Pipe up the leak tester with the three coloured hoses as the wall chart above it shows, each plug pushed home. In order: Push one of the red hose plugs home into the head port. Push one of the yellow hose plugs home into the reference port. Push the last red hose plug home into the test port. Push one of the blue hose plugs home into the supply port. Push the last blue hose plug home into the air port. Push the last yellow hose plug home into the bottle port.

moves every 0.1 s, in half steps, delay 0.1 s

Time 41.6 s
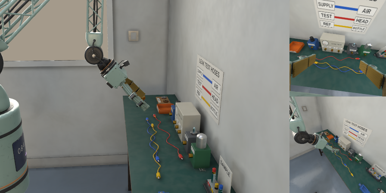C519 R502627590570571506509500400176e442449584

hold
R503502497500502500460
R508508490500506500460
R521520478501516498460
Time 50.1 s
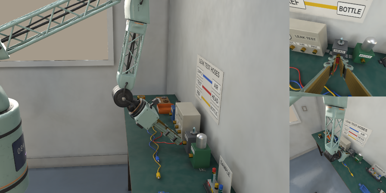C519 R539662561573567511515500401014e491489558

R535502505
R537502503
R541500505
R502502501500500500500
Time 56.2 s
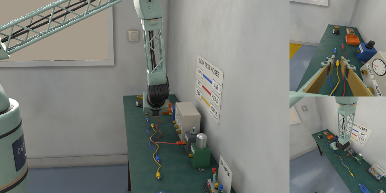C519 R513659624496566575600500505027e493488551

R504552519
R502550518
R499536513
R502520507
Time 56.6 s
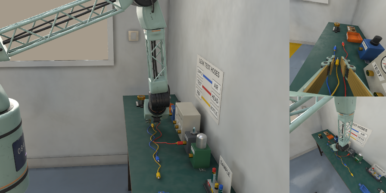C519 R513669628495565576600500506027e496498555

R501508503
hold
hold
R500498500500500500473
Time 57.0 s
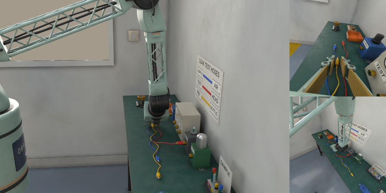C519 R514671628496565576600500505027e497500556

hold
R500500500
hold
hold
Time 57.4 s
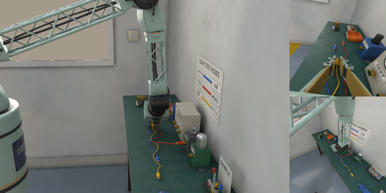C519 R514671628496565576600500505015e497500556

hold
hold
hold
hold
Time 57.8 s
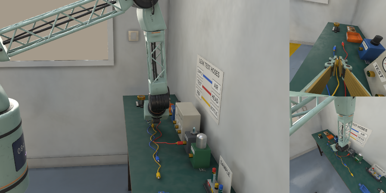C519 R514669628496564577600500505000e497500555

hold
hold
R499508502
R499502497498500499510
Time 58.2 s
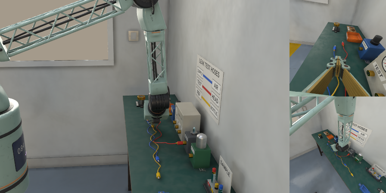C519 R514669628496564577600500505000e497499555

R499486491498500499508
R499470485
R501456481
R501456481
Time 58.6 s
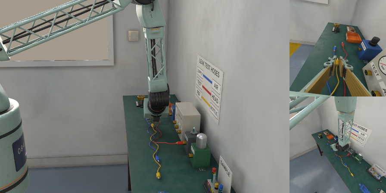C519 R513666626497565576600499505014e496496554

R501470485
R501484492
R499496497
R500498500
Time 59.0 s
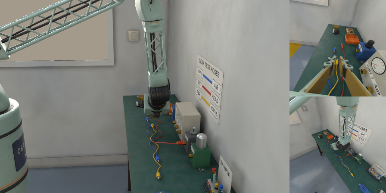C519 R514660623497565576600499505014e494489551

hold
hold
hold
R499504497
R500508496
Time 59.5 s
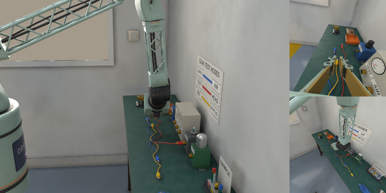C519 R514660623496565576600499505014e494489550

R498518493
R497526492499498502500
R497534492
R500536494
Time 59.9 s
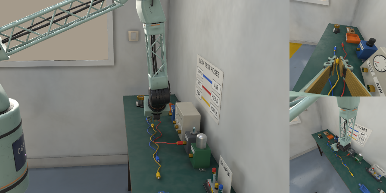C519 R513663622495565576600500506014e496492550

R500536496
R501532498
R500520500
R500512500
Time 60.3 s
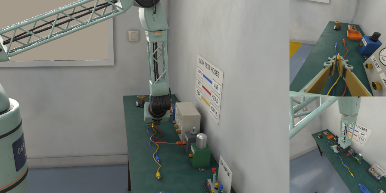C519 R513670621495565576600500507014e499499550

hold
R500502500500500500513
hold
hold
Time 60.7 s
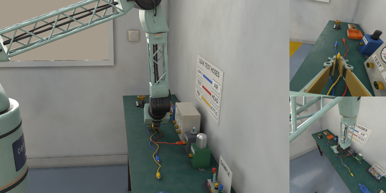C519 R513672621495565576600500506014e499501550

hold
hold
R502500505
R504500512
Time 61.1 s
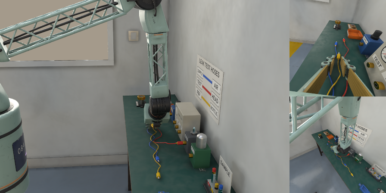C519 R513672621495565576600500506027e499501550

R504500523
R501500530
R499500530
R500500522
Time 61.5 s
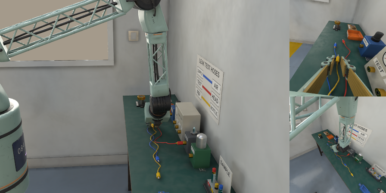C519 R514672626494565576600501507027e498501553

R500500511
hold
hold
hold
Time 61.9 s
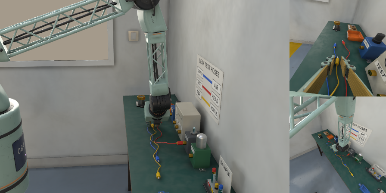C519 R514672628495565576600501507027e497501555

hold
R500500500500500500473
hold
hold
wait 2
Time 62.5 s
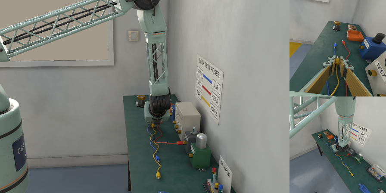C519 R514672628495565576600501507015e497501555

hold
hold
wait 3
R500498500
R500492500
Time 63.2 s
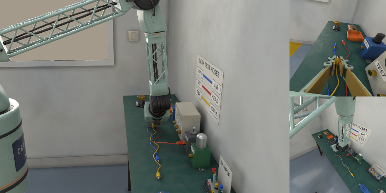C519 R514672628495565576600501507014e497501555

R501482498500504500500
R500472494500508500500
R502462484500518500500
R506458474500528500500
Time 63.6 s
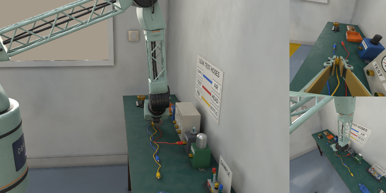C519 R514669628497565576600500504014e496498555

R510462463500540500500
R510472457500548500500
R511486453500552500500
R512494451499552497500
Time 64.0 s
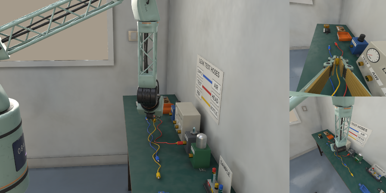C519 R515661621516565574597501478014e492488554

R513500454498554499500
R513500454498556499500
R513502454498556499500
R513504454497556497500
